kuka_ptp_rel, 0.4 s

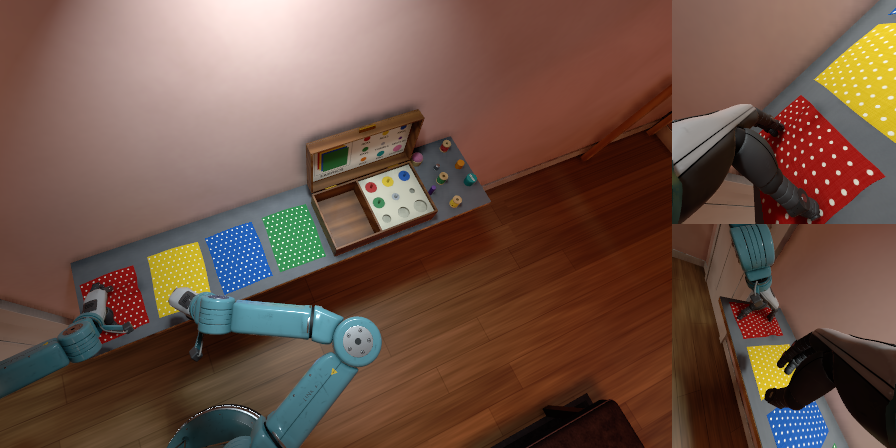R joints 116 71 -103 133 -104 56 -147, 440 -211 153, 0 0 -100, 82 58 0, 36, tips 15 21 125, 21 72 125, 4 72 125. L joints 90 14 -101 92 39 -75 92, 564 13 13, 4 -1 -100, -100 -4 -4, 96, tips 16 20 119, 21 -105 125, 4 -105 125. Torso joints 248. Base. Camera 182 -385 1136, 32 -23 -92, -40 -91 9

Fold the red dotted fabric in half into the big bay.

R: GRIP(36.3)
L: PTP_REL {A1 0.06, A2 -0.05, A3 0.03, A4 0.55, A5 0.31, A6 -0.79, A7 0.00}
L: SET_thumb({thumb_x 0.2, thumb_y -7.5, thumb_z 2.9})
